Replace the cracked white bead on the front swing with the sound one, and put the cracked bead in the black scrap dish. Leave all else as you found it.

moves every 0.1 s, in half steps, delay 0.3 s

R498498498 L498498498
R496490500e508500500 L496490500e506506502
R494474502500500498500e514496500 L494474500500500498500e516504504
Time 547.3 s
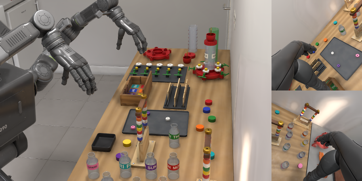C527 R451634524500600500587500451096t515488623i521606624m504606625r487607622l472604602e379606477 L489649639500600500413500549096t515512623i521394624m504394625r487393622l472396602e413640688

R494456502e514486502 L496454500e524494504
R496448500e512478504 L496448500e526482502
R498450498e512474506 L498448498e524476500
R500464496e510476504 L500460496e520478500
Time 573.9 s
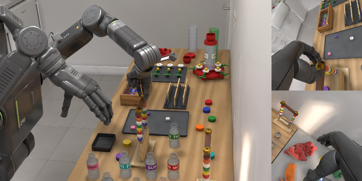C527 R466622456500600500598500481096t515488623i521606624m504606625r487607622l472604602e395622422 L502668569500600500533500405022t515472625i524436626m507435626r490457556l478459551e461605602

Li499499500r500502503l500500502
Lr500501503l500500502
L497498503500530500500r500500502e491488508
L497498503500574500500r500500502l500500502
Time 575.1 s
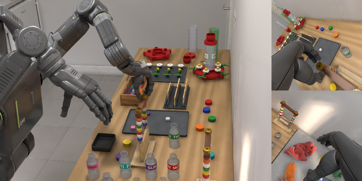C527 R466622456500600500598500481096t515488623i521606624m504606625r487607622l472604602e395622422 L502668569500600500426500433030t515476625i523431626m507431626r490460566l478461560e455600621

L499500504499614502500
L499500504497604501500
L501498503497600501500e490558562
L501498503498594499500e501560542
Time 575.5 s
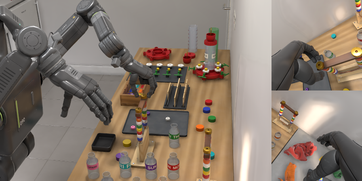C527 R466622456500600500598500480096t515488623i521606624m504606625r487607622l472604602e395622422 L501668569500600501400500510030t515476625i523431626m507431626r490460566l478461560e450607643

L499498502500596500500e517572526
L499502502500596500500
L501500503500598500500
L501498503500602500500
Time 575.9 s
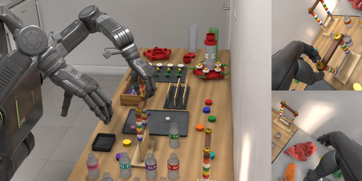C527 R466622457500600500598500481096t515488623i521606624m504606625r487607622l472604602e395622422 L502668569500600500424500565030t515476625i523431626m507431626r490460566l478461560e449619656

L497498501500610500500
L498500499500616500500e556524430
L498500499500618500500
L499498497500620500500e554506400
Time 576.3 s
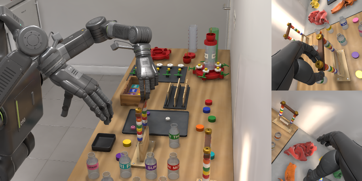C527 R467622457500600500598500481096t515488623i521606624m504606625r487607622l472604602e395622422 L502668570500600501492499600030t515476625i523431626m507431626r490460566l478461560e455631655

L498498499500620500500
L498498499500602500500
L497500501502558501500
L497498501503520499500
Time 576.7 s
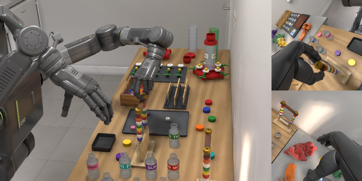C527 R467622457500600500598500481096t515488623i521606624m504606625r487607622l472604602e395622422 L502668570500600499568500573030t515476625i523431626m507431626r490460566l478461560e466635639

L499498504
hold
Lt500497500i500502500m500503500
Lt500494500i500506500m500506500
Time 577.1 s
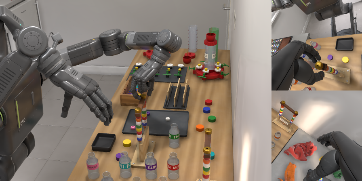C527 R466622456500600500598500481096t515488623i521606624m504606625r487607622l472604602e395622422 L502668569500600500590500544030t515476625i523431626m507431626r490460566l478461560e471636627

L497498501t500494500m500506500
Lt500495500i500506500m500507500
Lt500495500i500506500m500506500
Lt500500499i500506500m500501499
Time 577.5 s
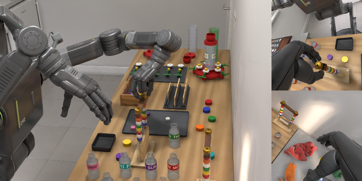C527 R466622456500600500598500481096t515488623i521606624m504606625r487607622l472604602e395622422 L502668569500600500590500544025t515473625i523433626m507433626r490460566l478461560e471635626

Li500506500
Lt500492498i500503499m499506498
Lt501486497i499504498m499509498r500500498l501500498
Lt501484496i499505497m499509497r500500497
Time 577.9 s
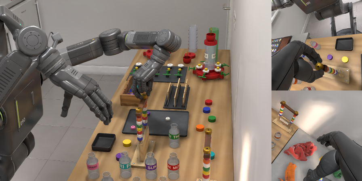C527 R466622456500600500598500481096t515488623i521606624m504606625r487607622l472604602e395622422 L502668569500600500590500544017t515471625i524440626m507438626r490460566l478461560e471635627

L497498501500498500500l501499497
L497498501500464500500r500500497e489496532
L497498501501418498500r500500497l501500498
L498498506501390498500t501485496r500500497l500500498e459492600
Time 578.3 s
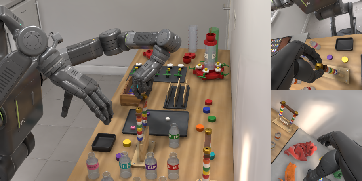C527 R466622456500600500598500481096t515488623i521606624m504606625r487607622l472604602e395622422 L502668569500600500590500544014t515469625i524441625m506439626r490460564l479461558e471635627

L498498506498382499500t501484495i498506498m500510496r500500497l500500498
L499498504498380499500t501482495i498507498m500511496l500500498e442486595
L497496501498382499500t501481494m500511495r500499497l500499498
L497496501498388499500l500499498e445464560
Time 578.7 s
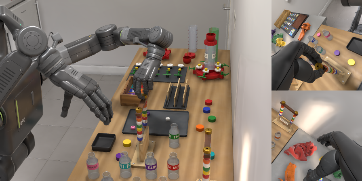C527 R466622456500600500598500481096t515488623i521606624m504606625r487607622l472604602e395622422 L502668569500600502552499585014t515469624i524442625m506439626r490460560l479460555e467635639

L497496501498398499500l500499498
L496496501499402497500e459448522
L496496499499404497500i499508497r499499499l500499499
L498496499498406499500
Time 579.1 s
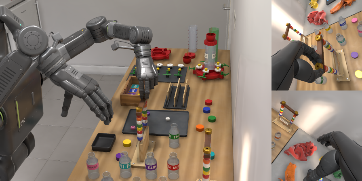C527 R467622457500600500598500481096t515488623i521606624m504606625r487607622l472604602e395622422 L502668570499600501484499599013t515468625i523442625m507439626r490459557l479459553e455630655

L498496499500404500500
L498496499500402500500r500498499e502440454
L498496499500396500500t501483495i498506498m499511496
L498496499500390500500t502481494i498507497m499512495e516434413
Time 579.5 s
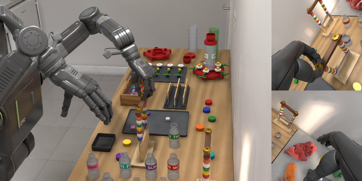C527 R466622457500600500598500481096t515488623i521606624m504606625r487607622l472604602e395622422 L501668570499600500421500561013t515468625i524442625m507439626r490458556l478458551e449621657

L498496499500384500500t502483495i498506498m499511496
L500496500501380498500t502481494i499507498m499511495e521446385
L500496500500380500500
L498496499500382500500e522480387
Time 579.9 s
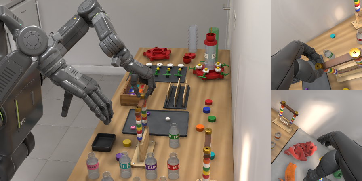C527 R466622457500600500598500481096t515488623i521606624m504606625r487607622l472604602e395622422 L501668569499600500400499502013t515469625i524442625m506439626r490457556l478458551e451609645

L497498501500380500500m500512495e516488392
L497496501500382500500
L499496502500380500500e519514416
L499498502500380500500
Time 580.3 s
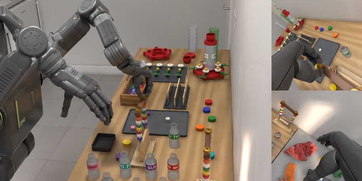C527 R467622456500600500598500480096t515488623i521606624m504606625r487607622l472604602e395622422 L502668569500600499432499426013t515468625i524442625m506439626r490457556l478458551e456601622

L499498502500404500500
L499498504500448500500
L499498504500484500500t501484495i498506498m499510496
Lt501487496i498505498m499509496
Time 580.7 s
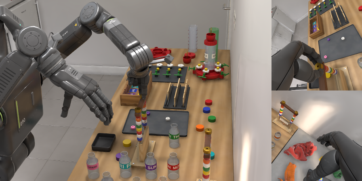C527 R466622456500600500598500481096t515488623i521606624m504606625r487607622l472604602e395622422 L502668569500600500509500400013t515468625i524442625m507439626r490457556l478458551e459603605

hold
Li499505498
Lt501486496
Lt501490498i500503499m500506498
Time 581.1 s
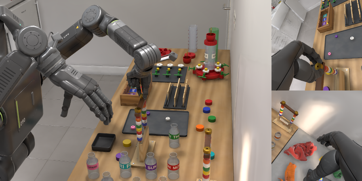C527 R466622456500600500598500481096t515488623i521606624m504606625r487607622l472604602e395622422 L502668569500600500533500405013t515469625i523442625m506439626r490457556l478458551e461605603

Lt500497500i500501500m500502500
Lt500501500i500499500m500499500
Lt500501500i499499500m500499500
Lt500502499i499498499m500498499
Li500497500m500498500
Lt500505499i500492500m500494499r500501502l500501501
Li500492500r500502504l501502503
Lt500503500i500494500r500503505l501502506
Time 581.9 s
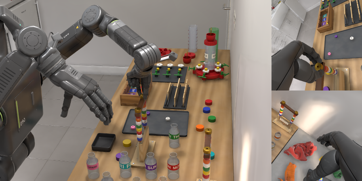C527 R466622456500600500598500480096t515488623i521606624m504606625r487607622l472604602e395622422 L502668569500600500532500405018t515471625i523440625m506437626r490457556l478458551e461605603

Lr500501506l500500504
L499498504498510499500l500501502
L497498503498550499500r500499503l500500502e486480517
L497498503500592500500t501499500r500500502
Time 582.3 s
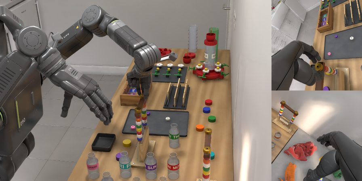C527 R466622456500600500598500481096t515488623i521606624m504606625r487607622l472604602e395622422 L502668569500600500532500405028t514476624i523432625m506432625r490458558l478460553e461605603

L495498503500614500500r500500502
L497498503500618500500l500500501e476478572
L499498504500618500500r500501501
L499498502500618500500l501500501
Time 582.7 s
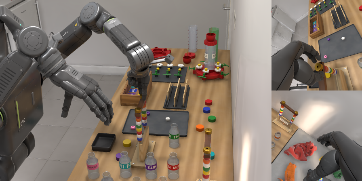C527 R467622456500600500598500481096t515488623i521606624m504606625r487607622l472604602e395622422 L502668569500600500500500400030t515476624i523431625m506431625r490459564l478460558e459602606

L497498501500618500500e479516609
L497498503500616500500l501501501
L497498503500616500500e478546613
L499500504499618502500
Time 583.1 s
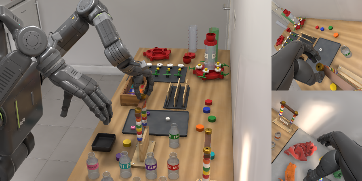C527 R466622456500600500598500481096t515488623i521606624m504606625r487607622l472604602e395622422 L502668569499600500426500433029t515475624i523431625m506431625r490460566l478460559e454600624

L499498504497610501500e481562591
L501498504498600499500
L501498504498596499500
L499500502500596500500
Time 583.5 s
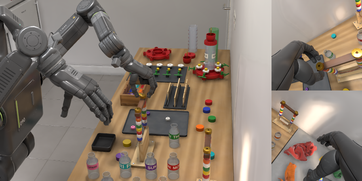C527 R466622456500600500598500480096t515488623i521606624m504606625r487607622l472604602e395622422 L501668569499600501401499510029t515475624i523431625m506431625r490460566l479461560e450609646

L501498503500596500500
L501500503500594500500
L499500502500596500500
L497500501500602500500
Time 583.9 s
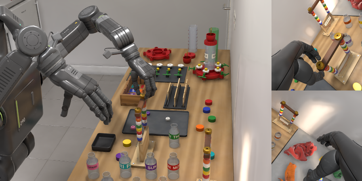C527 R466622457500600500598500481096t515488623i521606624m504606625r487607622l472604602e395622422 L501668570500600501430499572029t515475624i523431625m506431625r490460566l479461560e449621657

L498498499500612500500e552528443
L500498500500618500500
L501498498500620500500e558510407
L498500499500620500500
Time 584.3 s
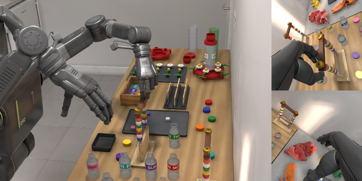C527 R466622457500600500598500481096t515488623i521606624m504606625r487607622l472604602e395622422 L502668570500600501491499600029t515475624i523431625m506431625r490460566l479461560e456630654

L498498499500618500500
L497498501502586501500e529500417
L497498501502542501500
hold
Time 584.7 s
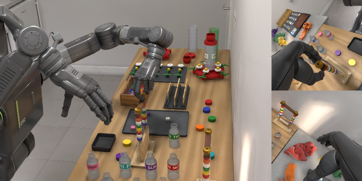C527 R467622456500600500598500480096t515488623i521606624m504606625r487607622l472604602e395622422 L502668570500600500567500575029t515475624i523431625m506431625r490460566l479461560e467633637

hold
hold
L498498499t500497500i501503500m500504500
L496498499501500498500t500495500i501504500m500505500
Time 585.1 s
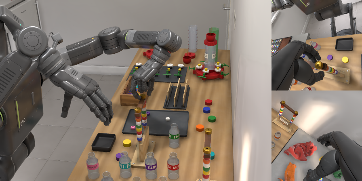C527 R466622456500600500598500481096t515488623i521606624m504606625r487607622l472604602e395622422 L502668569500600500590501543029t515475624i523431625m506431625r490460566l479461560e471634627

Li500505500m500505500
Lt500496500i500505500m500505500
Lt500496500i500505500m500505500
L497498501i500505500m500505500
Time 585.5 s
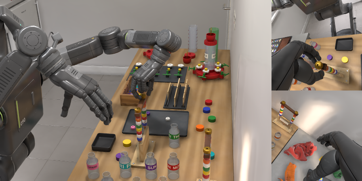C527 R467622456500600500598500481096t515488623i521606624m504606625r487607622l472604602e395622422 L502668569500600500590500544024t515473624i524433625m506434625r490460566l479461560e471633627

Lt500501500i500505500m500500499
L497498501t500495498i499502499m500502498
Lt501487496i499503498m500505497r500499498l500499498
L497498503500492500500t501483495i499505498m500507498r500500497l500500497
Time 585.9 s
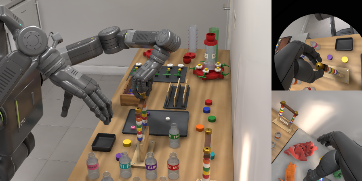C527 R466622456500600500598500481096t515488623i521606624m504606625r487607622l472604602e395622422 L502668569500600500590500544017t515470625i524438626m506438626r490460566l479461560e471633627

L499498504500454500500t501488497i499505499m500506499r500500497l501500497
L499498504500410500500i499506498m499506498r500500497l501500497e472494579
L498498506500386500500t501488497m499507497r500500497
L496496505498380499500t502486496i499506498m499508497r500500497l500500498
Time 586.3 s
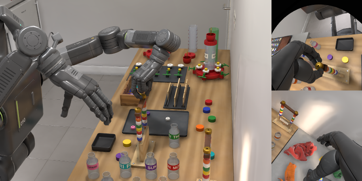C527 R467622456500600500598500481096t515488623i521606624m504606625r487607622l472604602e395622422 L501668569500600501588500548014t515468624i524439625m507439625r490460564l479461557e471633627

L497498503499382497500t502484495i499507498m500508497r500500497l500500498e441484592
L497496501499382497500l500500498
L498496499498388499500r500499498l500499498e442458557
L498496499498398499500t503484495r500499498
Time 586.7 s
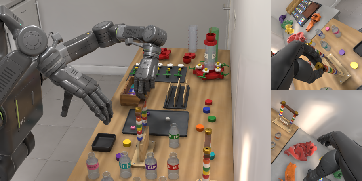C527 R466622457500600500598500481096t515488623i521606624m504606625r487607622l472604602e395622422 L501668570500600501529499596014t515468624i524440625m506439625r490460560l479461554e463633645

L498496499498406499500
L496496499498408499500e473448500
L496496499500408500500r499499499l500499499
L498496499500404500500
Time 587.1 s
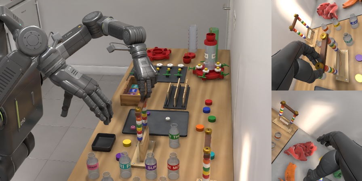C527 R466622457500600500598500480096t515488623i521606624m504606625r487607622l472604602e395622422 L502668570499600501456499590014t515468624i524440625m506439625r491459558l479460552e452625656

L498498499500402500500
L498496499500396500500r500498499
L500496500500390500500
L500498500500382500500e519440390
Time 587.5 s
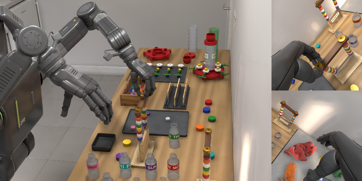C527 R466622457500600500598500481096t515488623i521606624m504606625r487607622l472604602e395622422 L501668569499600500410499544014t515468624i524440625m506439625r490459557l478459551e448615654

L500498500500382500500
L498496499500380500500
L500498500502380501500e523482385
L499498502502380501500
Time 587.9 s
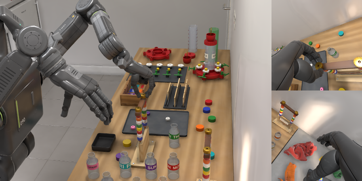C527 R467622456500600500598500480096t515488623i521606624m504606625r487607622l472604602e395622422 L501668569499600499405499469014t515468624i524440625m506439625r490457556l478459551e451603638

L499498502500382500500
L499498502500380500500e523522421
L499498504500382500500
L497498501500408500500
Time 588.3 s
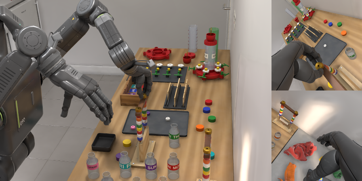C527 R466622456500600500598500481096t515488623i521606624m504606625r487607622l472604602e395622422 L502668569500600500460500408014t515468624i524440625m506439625r490457556l478459551e455599616

L499498502500450500500
L499498504
hold
Li498508497
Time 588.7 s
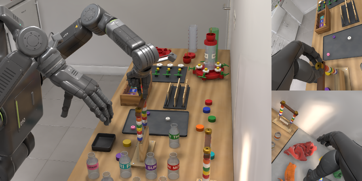C527 R467622456500600500598500480096t515488623i521606624m504606625r487607622l472604602e395622422 L502668569500600500531500405014t515468624i524440625m506439625r490457556l478459551e460604603

Lt502486496i498507498m500507497
Lt501494499i499503499m500503499
Lt500501500i500499500m500499500
hold
Lt500501500i500498500m500498500
